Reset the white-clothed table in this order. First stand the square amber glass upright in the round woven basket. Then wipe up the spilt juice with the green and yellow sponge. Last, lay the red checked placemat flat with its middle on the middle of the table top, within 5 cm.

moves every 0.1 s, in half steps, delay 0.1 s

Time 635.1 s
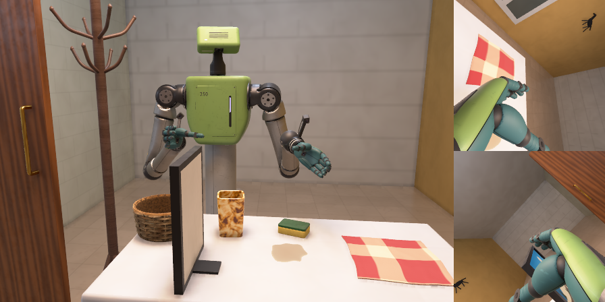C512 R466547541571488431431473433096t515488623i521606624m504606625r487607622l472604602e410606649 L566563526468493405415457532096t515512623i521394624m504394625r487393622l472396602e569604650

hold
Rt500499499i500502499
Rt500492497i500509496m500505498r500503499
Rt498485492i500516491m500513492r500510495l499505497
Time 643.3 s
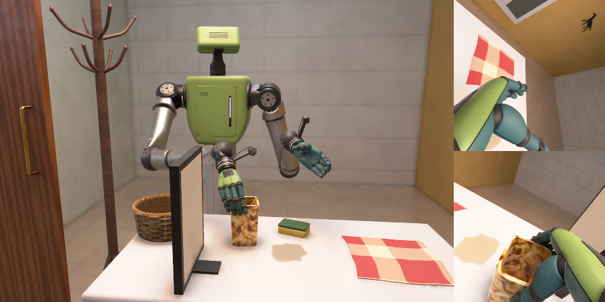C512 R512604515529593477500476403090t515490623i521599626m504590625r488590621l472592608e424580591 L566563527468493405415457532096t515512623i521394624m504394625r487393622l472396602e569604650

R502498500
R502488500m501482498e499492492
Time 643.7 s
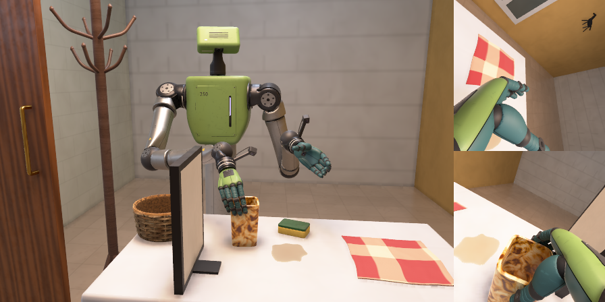C512 R512603515529593477500476403089t515491624i521599625m504591626r488590621l472589609e424579590 L566563526468493405415457532096t515512623i521394624m504394625r487393622l472396602e569604650

R500420502e501474478
R495400505500500498500e499466474
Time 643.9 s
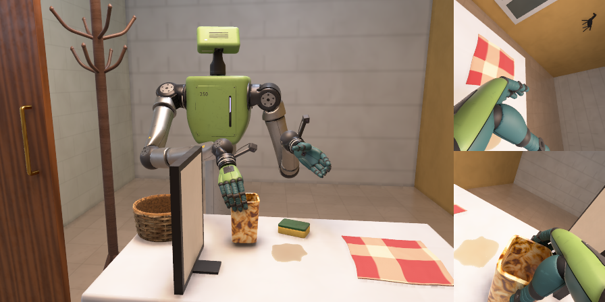C512 R512599515529593477500476403089t515491624i521599625m504591626r488590621l472589609e423577589 L566563526468493405415457532096t515512623i521394624m504394625r487393622l472396602e569604650

R489390511e495462473
R473396523500504500500e485468478
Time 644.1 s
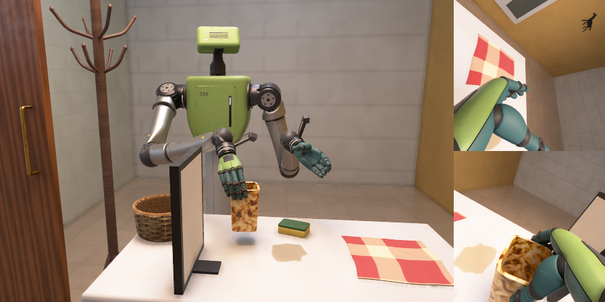C512 R512588516529593477500476403089t515491624i521599625m504591626r488590621l472589609e423574586 L566563526468493405415457532096t515512623i521394624m504394625r487393622l472396602e569604650

R453412536500510500500t500533503e473478488
R433438552500518500500e463496503
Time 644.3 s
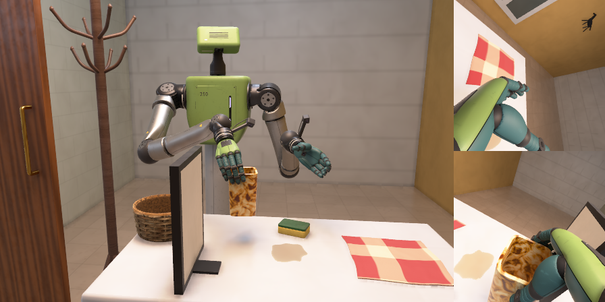C512 R509577518529593477499476403089t515491624i521599625m504591626r488590621l472589609e422571584 L566563526468493405415457532096t515512623i521394624m504394625r487393622l472396602e569604650

R422466560500524500500e458510515
R411486561500526500500e449516524
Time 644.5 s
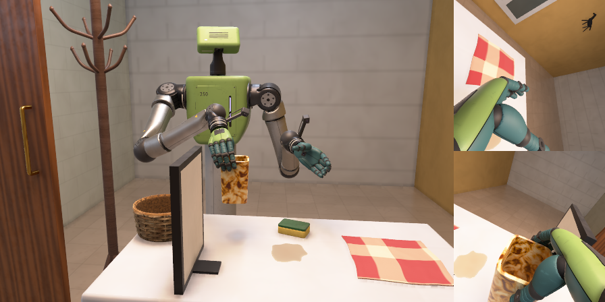C512 R502570523528593475492476403089t515491624i521599625m504591626r488590621l472589609e418570584 L566563526468493406415457532096t515512623i521394624m504394625r487393622l472396602e569604650

R406496556502524500500e444518529
R397500547502524500500e437516534
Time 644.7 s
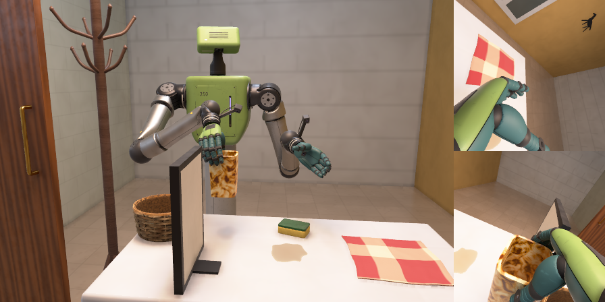C512 R493568529525593472483476404089t515491624i521599625m504591626r488590621l472589609e413572586 L566563526468493406415457532096t515512623i521394624m504394625r487393622l472396602e569604650

R392502536502526500500e435512536
R390502522500526502500e433508538
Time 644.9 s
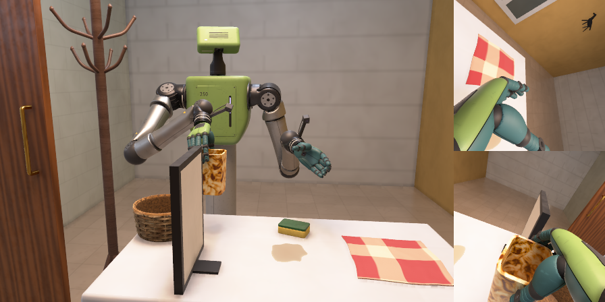C512 R482568535523593470475476406089t515491624i521599625m504591626r488590621l472589609e406573590 L566563526468493406415457532096t515512623i521394624m504394625r487393622l472396602e569604650

R388500510500526502500e432502540
R389500500502524500500e432498540
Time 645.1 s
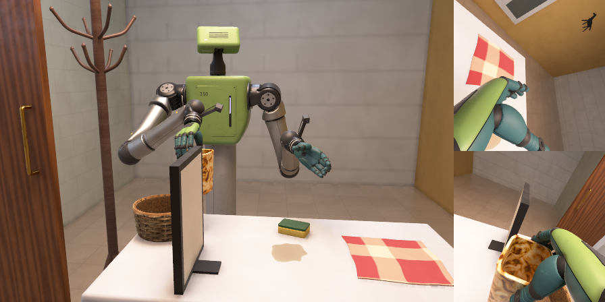C512 R471568537520593468466476409089t515491624i521599625m504591626r488590621l472589609e399574594 L566563526468493406415457532096t515512623i521394624m504394625r487393622l472396602e569604650

R396500495502522500500e437496538
R414508493500518500500e449498538
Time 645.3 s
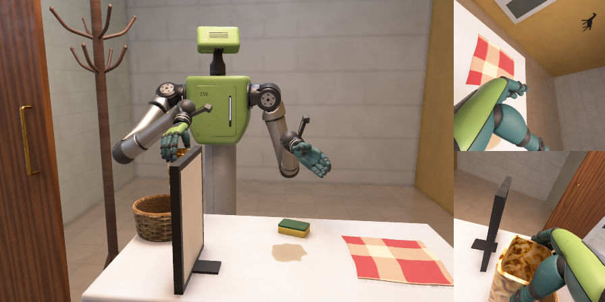C512 R459568537517593467458476412089t515491624i521599625m504591626r488590621l472589609e392574598 L566563526468493406415457532096t515512623i521394624m504394625r487393622l472396602e569604650

R438518494500514500500e463502534
R464524497t500532503
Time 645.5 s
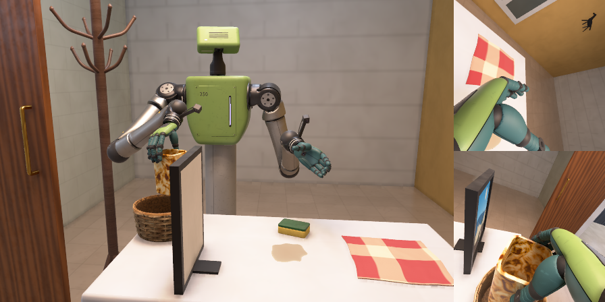C512 R449569536514593466452476415089t515491624i521599625m504591626r488590621l472589609e386574602 L566563526468493406415457532096t515512623i521394624m504394625r487393622l472396602e569604650

R486522500
R498512500
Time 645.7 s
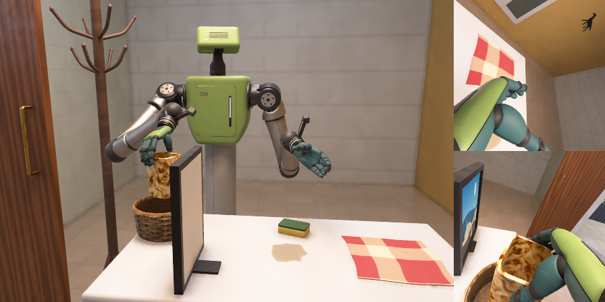C512 R444572536513593466450477417089t515491624i521599625m504591626r488590621l472589609e383575606 L566563526468493405415457532096t515512623i521394624m504394625r487393622l472396602e569604650

R500504500
hold
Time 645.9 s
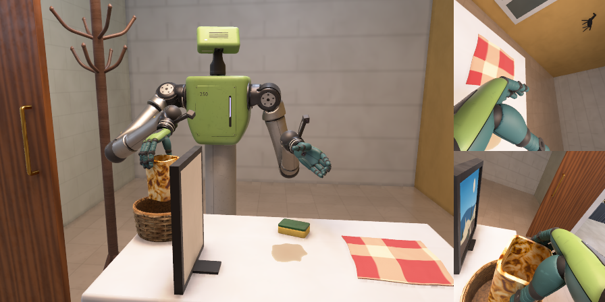C512 R444574536513593466450476417089t515491624i521599625m504591626r488590621l472589609e382575607 L566563526468493405415457532096t515512623i521394624m504394625r487393622l472396602e569604650

hold
R500506500
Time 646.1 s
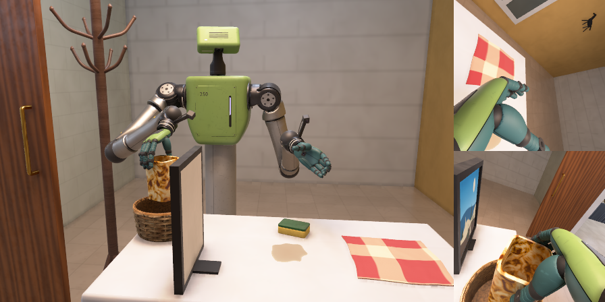C512 R444574536513593466450476417089t515491624i521599625m504591626r488590621l472589609e382575607 L566563526468493405415457532096t515512623i521394624m504394625r487393622l472396602e569604650

R500518500
R500536500
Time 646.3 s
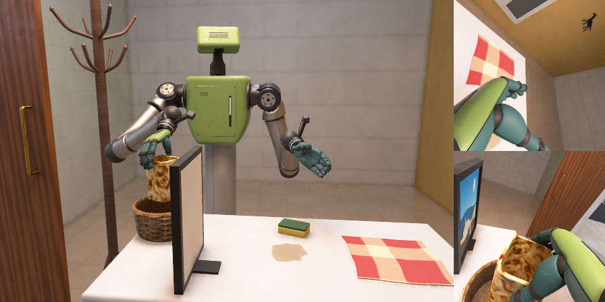C512 R444574536513593466450476417089t515491624i521599625m504591626r488590621l472589609e382576607 L566563526468493405415457532096t515512623i521394624m504394625r487393622l472396602e569604650

R500554500
R498572500t500531504r500495501e491518535
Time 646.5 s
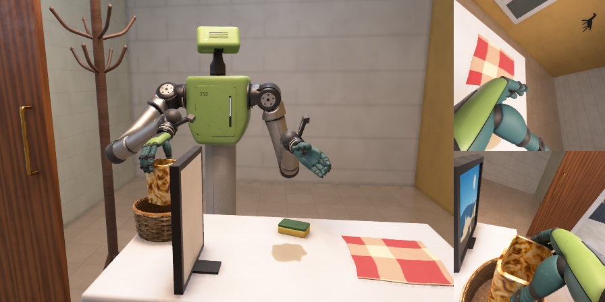C512 R444578536513593466450476417089t515491624i521599625m504591626r488590621l472589609e382577609 L566563526468493405415457532096t515512623i521394624m504394625r487393622l472396602e569604650

R498580500e491518537
R500570500e496518532
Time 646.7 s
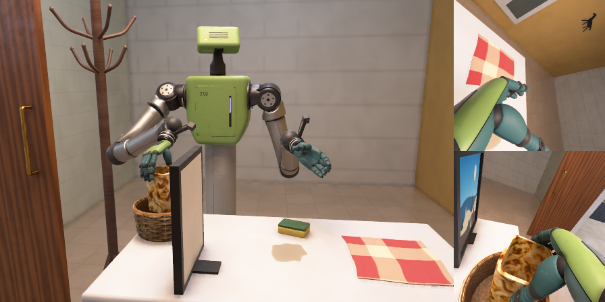C512 R444586536513593466450476417089t515491624i521599625m504591626r488590622l472589609e381579613 L566563526468493405415457532096t515512623i521394624m504394625r487393622l472396602e569604650

R500554500r500496500e499514524
R500538502e498508516
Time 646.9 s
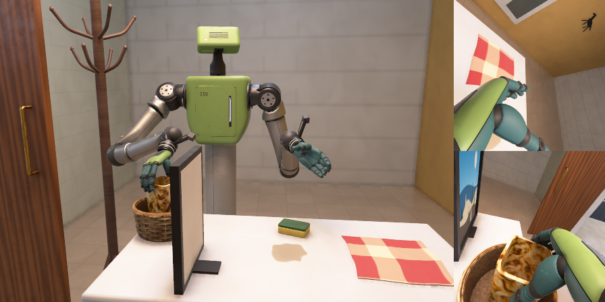C512 R444594536513593466450476417089t514491624i521599625m504591626r487590622l472589609e381581617 L566563526468493405415457532096t515512623i521394624m504394625r487393622l472396602e569604650

R500526502
R500516500
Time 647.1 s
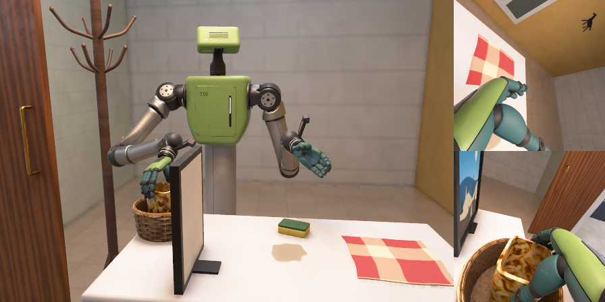C512 R444599536513593466450477417089t514491624i521599625m503592626r487591622l472589609e381582619 L566563526468493405415457532096t515512623i521394624m504394625r487393622l472396602e569604650

R498512500t501530504i499484502
R500506500
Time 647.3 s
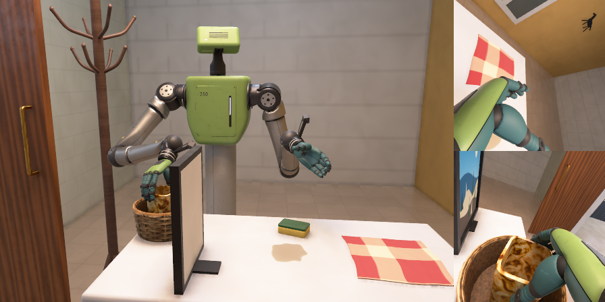C512 R444601536513593466450476417089t514491624i521599625m503592626r487591622l472589609e381583620 L566563526468493405415457532096t515512623i521394624m504394625r487393622l472396602e569604650

hold
hold
